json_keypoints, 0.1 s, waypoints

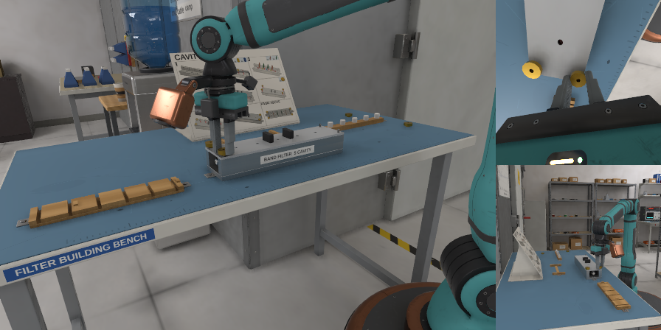R 276 513 75, 0 0 -100, -70 -71 0, 25. Camera -412 554 295, 93 -13 -36, -15 -99 -4
{"arm": {"points": [276.2, 512.7, 195.1, 291.7, 528.8, 75.1, 260.2, 496.8, 75.2]}}

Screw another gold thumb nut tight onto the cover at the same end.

{"arm": {"points": [276.9, 512.4, 194.9, 286.6, 513.1, 74.9, 266.7, 512.0, 75.0]}}
